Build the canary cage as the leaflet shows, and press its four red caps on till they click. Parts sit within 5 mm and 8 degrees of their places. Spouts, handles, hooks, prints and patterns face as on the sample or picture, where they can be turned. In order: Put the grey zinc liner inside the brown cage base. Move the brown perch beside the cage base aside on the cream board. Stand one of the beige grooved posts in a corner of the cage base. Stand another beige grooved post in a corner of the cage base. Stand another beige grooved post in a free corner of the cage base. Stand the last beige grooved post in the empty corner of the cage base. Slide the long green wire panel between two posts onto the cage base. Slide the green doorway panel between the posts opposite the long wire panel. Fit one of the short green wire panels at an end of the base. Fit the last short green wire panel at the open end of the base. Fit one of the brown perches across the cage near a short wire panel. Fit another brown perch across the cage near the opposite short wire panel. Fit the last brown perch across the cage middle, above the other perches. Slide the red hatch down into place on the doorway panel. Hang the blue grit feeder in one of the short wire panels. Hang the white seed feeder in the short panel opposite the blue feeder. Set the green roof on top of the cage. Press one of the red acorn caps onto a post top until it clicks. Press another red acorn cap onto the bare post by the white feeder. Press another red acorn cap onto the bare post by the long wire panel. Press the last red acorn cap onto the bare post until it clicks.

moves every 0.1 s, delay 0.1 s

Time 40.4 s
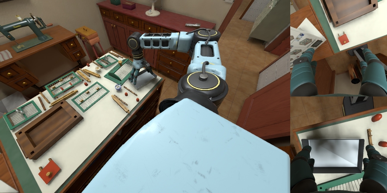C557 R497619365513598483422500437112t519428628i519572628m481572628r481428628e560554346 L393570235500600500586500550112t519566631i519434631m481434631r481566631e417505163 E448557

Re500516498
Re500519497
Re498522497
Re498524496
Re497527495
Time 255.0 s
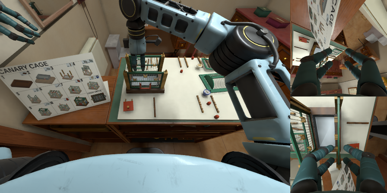C557 R495578344501600499502499400022t518481631i519519631m481519631r481482631e559535304 L392547352535587534444491582031t519523631i519477631m481477631r481523631e383542271 E500557

hold
R501479497499499500500e493488497 L502483497
R501458496498498499500 L504467496499498500500
R500440492496497497500 L510451493496495501500
R500435489495496495500e466468485 L516446490493492502500e521464518
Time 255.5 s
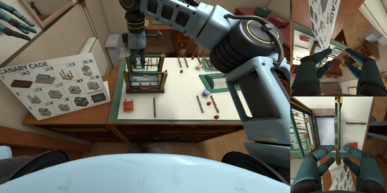C557 R495571343502600497503497400022t518481631i519519631m481519631r481482631e557532303 L393541351535587534443491582031t519523631i519477631m481477631r481523631e384540272 E500557

R501446494498498498500e475470485 L522452487491490502500e518461509
R503461502503502502500e489477489 L526462483490488503500e512463499
R504478506505504504500e499487494 L532476478488485503500e506470491
L540487473487482504500e501477487
L546501469485480505500e497486485
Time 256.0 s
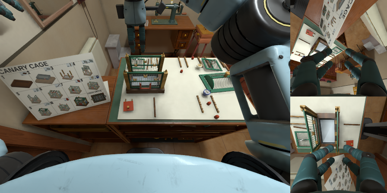C557 R495553343502600498502497400022t518481631i519519631m481519631r481482631e551522299 L402525345527593527431499572031t519523631i519477631m481477631r481524631e390527275 E500557

L550513466484478505500e496491488
L553524464484477506500e495498491
R501499498 L554532464484476507500e496502494
L555539464485475508500
L554543464486475508500
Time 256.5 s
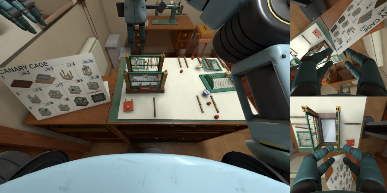C557 R495553344501600499502498400022t518481631i519519631m481519631r481482631e551521299 L421532332512598513412504547031t519523631i519477631m481477631r481524631e388523269 E500557

L548542468487477508500
L539536473489481507500
L526524482
L515513489496494502500
hold
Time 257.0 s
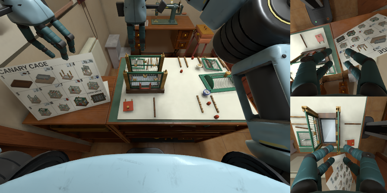C557 R495553344501600499502498400022t518481631i519519631m481519631r481482631e551521298 L436546322500600501402500522031t519523631i519477631m481477631r481524631e389524271 E500557

hold
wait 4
L502500499
L503499499
L504499499
L503499499
